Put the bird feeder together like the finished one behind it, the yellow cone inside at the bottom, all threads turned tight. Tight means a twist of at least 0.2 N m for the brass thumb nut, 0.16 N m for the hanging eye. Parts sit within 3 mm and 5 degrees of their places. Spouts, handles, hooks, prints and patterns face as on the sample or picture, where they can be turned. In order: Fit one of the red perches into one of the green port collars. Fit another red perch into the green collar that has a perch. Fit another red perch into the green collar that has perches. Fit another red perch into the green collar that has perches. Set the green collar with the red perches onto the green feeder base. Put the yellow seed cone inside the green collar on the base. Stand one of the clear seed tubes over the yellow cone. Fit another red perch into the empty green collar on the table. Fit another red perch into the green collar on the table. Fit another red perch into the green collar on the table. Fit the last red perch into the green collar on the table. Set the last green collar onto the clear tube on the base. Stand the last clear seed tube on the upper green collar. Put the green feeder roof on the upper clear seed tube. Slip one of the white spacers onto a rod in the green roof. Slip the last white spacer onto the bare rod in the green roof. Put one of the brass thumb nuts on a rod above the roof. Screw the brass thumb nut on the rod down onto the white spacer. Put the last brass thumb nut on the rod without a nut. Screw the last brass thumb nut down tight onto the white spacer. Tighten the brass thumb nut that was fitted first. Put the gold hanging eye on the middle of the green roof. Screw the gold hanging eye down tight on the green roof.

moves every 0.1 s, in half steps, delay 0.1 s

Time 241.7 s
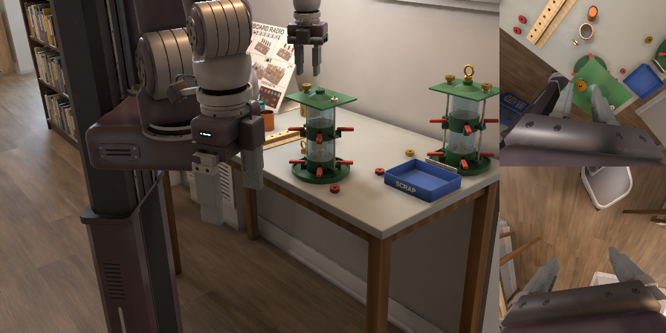C524 R489590422500600500549500587094e471482466 L533602618500600501592500461035e506486593

L598528520492450500500
L613538519489440499507
L616552516487434498500
L613566513484432497500
L604580510484434495500
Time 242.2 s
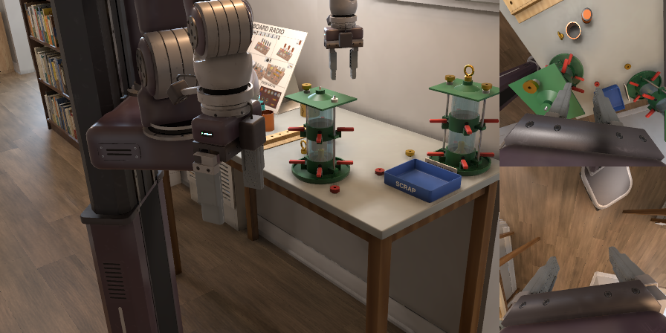C524 R490590422500600500549500587094e471482466 L559610622500600493600500507042e524498601

L599588507485436492500
L596592506486436490500
L594596504488436487500
L592598505492436488500
L588596506495436489500
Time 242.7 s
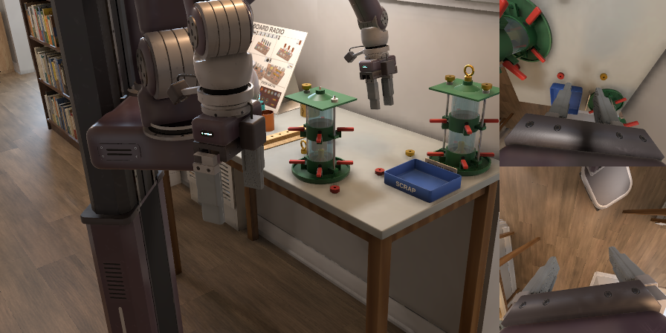C524 R490590422500600500549500587094e471482466 L585634624512598482579501562042e541524610

L576594508497442490500
L561588506500452494500
L539574505501466496500
L520556502501482497500
L507536502501492497500
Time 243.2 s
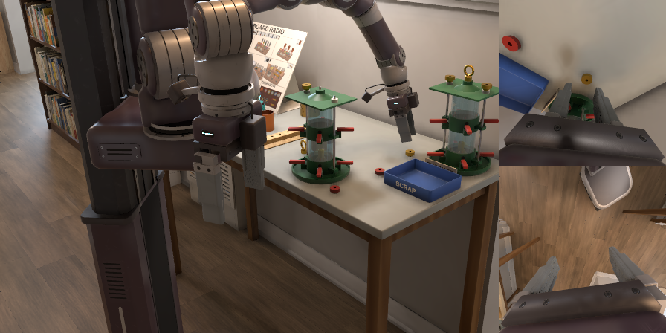C524 R490590422500600500549500587094e471482466 L604658625524596488543501590042e549550610

L500524500
L498512501e505508503
L498506501
hold
hold
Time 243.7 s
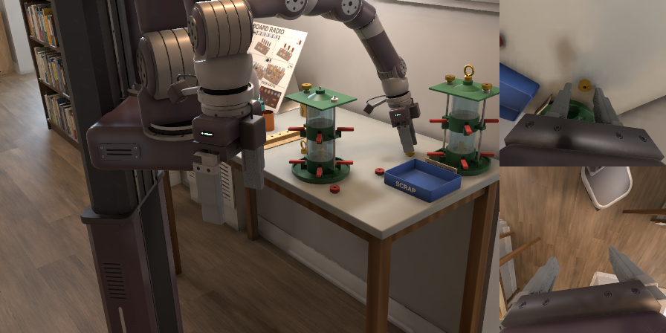C524 R490590422500600500549500587094e471482466 L605664625525596489539500592042e550556610

hold
hold
hold
hold
L497496499
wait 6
L499500503
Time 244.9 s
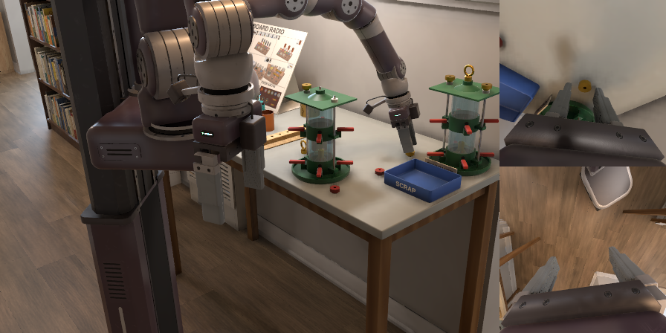C524 R490590422500600500549500587094e471482466 L605664625525596489539500592042e550555610

L497504505499502498500
L499516504
L498524501
L497518499
L499506498
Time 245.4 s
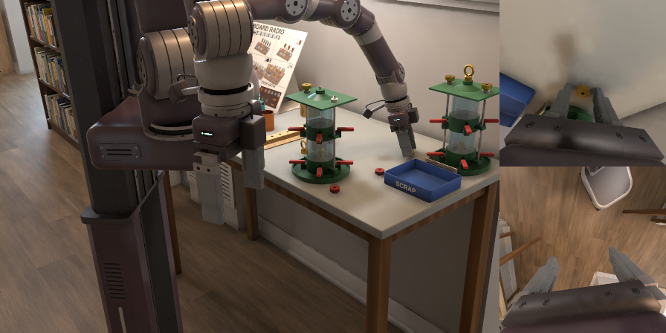C524 R490590422500600500549500587094e471483466 L604668626525596489540500592042e550560610

L500500500
hold
hold
L497498499500500500471
hold
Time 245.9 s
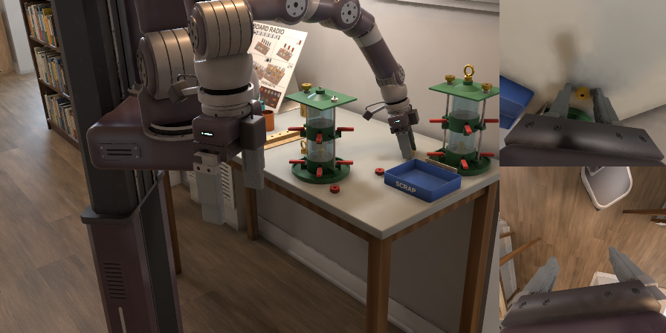C524 R490590422500600500549500587094e471482466 L605669626526596489540500592042e550561610

hold
hold
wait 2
L497490499
L497482499500498500500
L498460501500492500500
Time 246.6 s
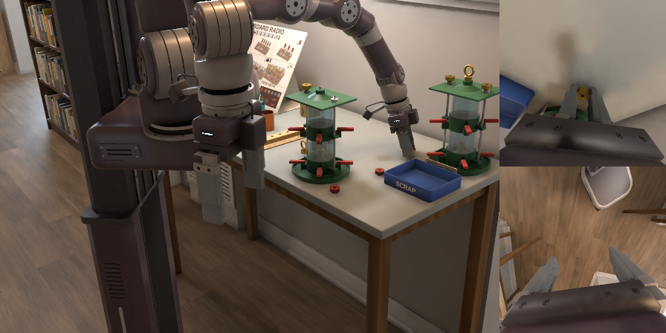C524 R490590422500600500549500587094e471482466 L604668626526596489540500592023e550560610

L496438499500482500500
L489412497500454500500
L480400496500428500500
L473404494498420501500
L472416492499424503500
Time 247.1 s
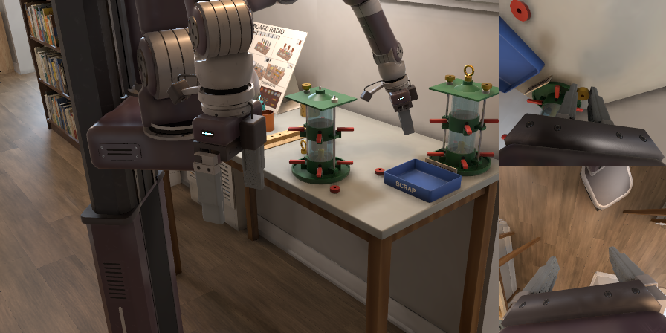C524 R490590422500600500549500587094e471482466 L603651626528596498509499600023e549540608

L470424491499426503500
L465430488501428502500
L460436487500430500500
Re500498500 L453436483500426500500e469444460
L435430472501414502500
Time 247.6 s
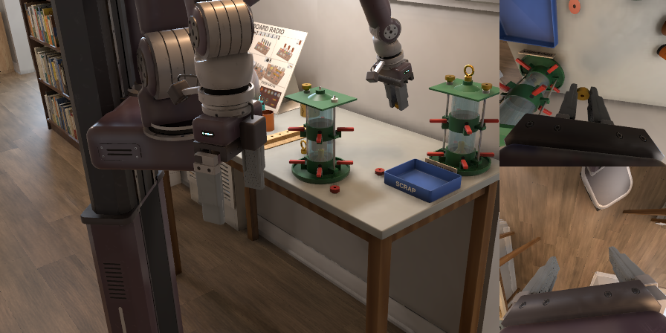C524 R490590422500600500549500587094e471482466 L593630623523596516440501580023e546518599

L417426463501404502500
L407428458500400500500
L400436454499398503500
L399442452499398503500
L398446448499398503500
